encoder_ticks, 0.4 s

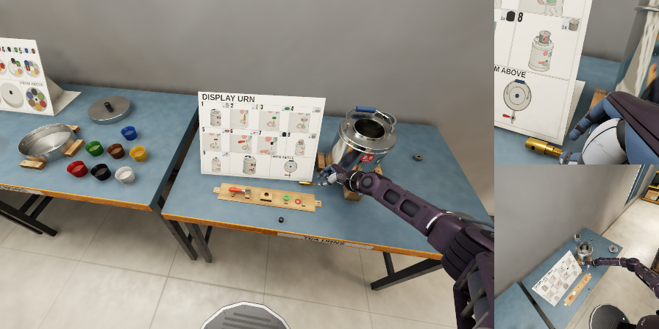R joints 52 41 -81 61 105 -17 8, 592 -177 47, 1 56 -83, 100 -3 0, 8, tips 12 25 104, 13 54 106, 5 37 62, -8 34 55, -18 34 49. Torso joints 757. Base. Camera 127 9 672, 62 10 -78, 15 -99 0
2641,2516,1127,2747,3238,1851,2142,8,12,25,104,13,54,106,5,37,62,-8,34,55,-18,34,49,757,0,0,2048

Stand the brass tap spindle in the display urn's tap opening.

2634,2494,1133,2715,3238,1851,2128,9,12,24,105,13,54,106,5,37,62,-8,34,55,-18,34,48,757,0,0,2048
